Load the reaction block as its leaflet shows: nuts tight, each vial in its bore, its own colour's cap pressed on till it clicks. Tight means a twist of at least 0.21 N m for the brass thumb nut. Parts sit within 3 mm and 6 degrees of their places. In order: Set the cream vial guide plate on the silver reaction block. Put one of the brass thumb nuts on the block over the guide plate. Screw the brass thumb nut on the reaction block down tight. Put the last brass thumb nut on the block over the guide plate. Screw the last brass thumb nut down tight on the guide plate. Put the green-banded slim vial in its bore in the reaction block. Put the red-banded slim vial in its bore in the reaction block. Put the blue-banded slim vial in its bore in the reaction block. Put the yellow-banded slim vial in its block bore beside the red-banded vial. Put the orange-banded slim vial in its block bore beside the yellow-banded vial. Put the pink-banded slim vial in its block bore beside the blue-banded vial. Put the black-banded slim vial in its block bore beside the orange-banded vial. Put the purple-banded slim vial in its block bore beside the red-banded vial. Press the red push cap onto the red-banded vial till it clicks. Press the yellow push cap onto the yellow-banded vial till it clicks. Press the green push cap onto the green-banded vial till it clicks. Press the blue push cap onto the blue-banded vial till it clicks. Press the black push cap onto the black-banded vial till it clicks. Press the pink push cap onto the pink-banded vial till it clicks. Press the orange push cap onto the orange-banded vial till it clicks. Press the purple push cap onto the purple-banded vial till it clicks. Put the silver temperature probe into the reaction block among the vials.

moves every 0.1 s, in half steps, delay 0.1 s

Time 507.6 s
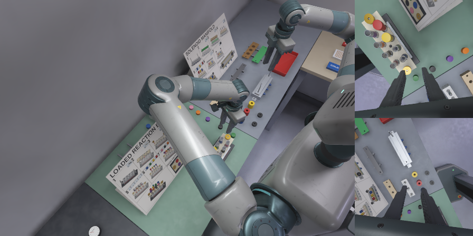C558 R600696438500600500531500405036e681653437 L555739383499600499455500589041e486635351

L594586535501512499500e589580558
L565610519503508500497e550620537
Re500498500 L535616507e517648517
L516604501e500638503
L503570497e497596497
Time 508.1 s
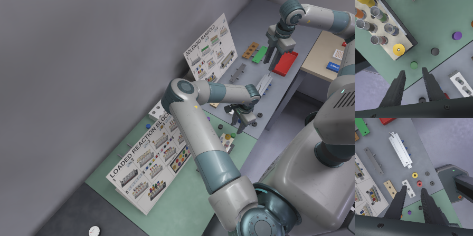C558 R600696438500600500531500405036e681653437 L568759389500600499460501592042e496656359

L500538497
hold
hold
hold
hold
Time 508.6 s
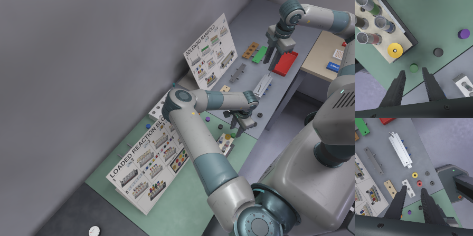C558 R600696438500600500531500405036e681653437 L568764389500600500460500592042e496662358

hold
hold
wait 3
L499498496
R499496496 L497498494
hold
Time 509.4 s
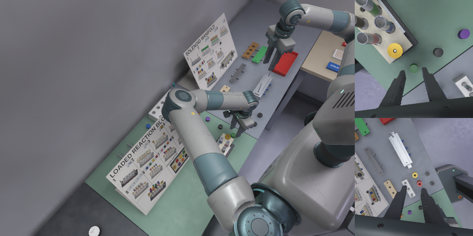C558 R600696438500600500531500405036e681653437 L568764388500600500460500592042e496662358

hold
hold
R499498496
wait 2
L499516496
L496532496
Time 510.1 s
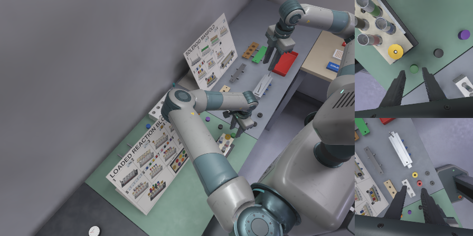C558 R600696437500600500531500405036e680653437 L567764388500600500460500592042e496662358

L497544494e494550492
L496544496e494564489
L499532496e490554487
hold
L500506497
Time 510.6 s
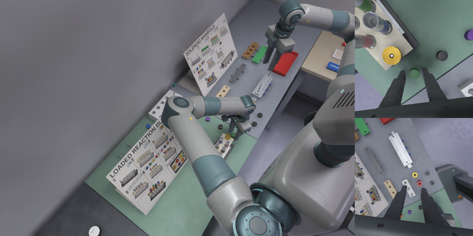C558 R599696437500600500531500405036e680653437 L567771388500600500460500592042e495671357

hold
hold
hold
L500498497501500499460
L500498497501500499460
L500498497501500499460
